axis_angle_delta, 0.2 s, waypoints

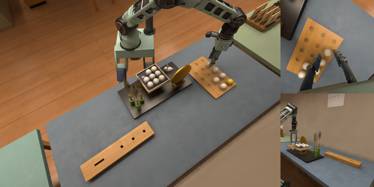R 183 530 74, 0 -1 -100, -98 19 0, 52. Base. Camera 793 139 772, -47 -8 -88, -2 100 -8

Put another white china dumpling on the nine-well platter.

position: 0.0 0.0 -0.3
base: 0.0 0.0 0.0
